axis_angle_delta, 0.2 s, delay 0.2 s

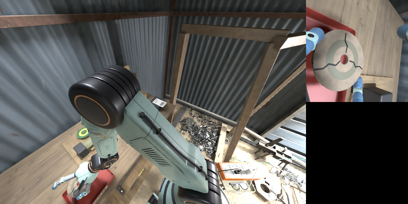R 366 347 105, 29 74 -60, 92 -4 40, 115, tips 0 -61 149, 61 35 147, -55 34 148. Base. Camera 31 151 720, 52 -52 -67, -71 -71 0

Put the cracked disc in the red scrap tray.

position: 0.1 -0.1 -0.3; rotation: 0.00 0.00 -1.00 0.5; gripper: 10.0; thumb: 0.0 0.7 0.0; index: 0.0 0.0 0.0; middle: 0.7 -0.7 0.1
base: 0.0 0.0 0.0
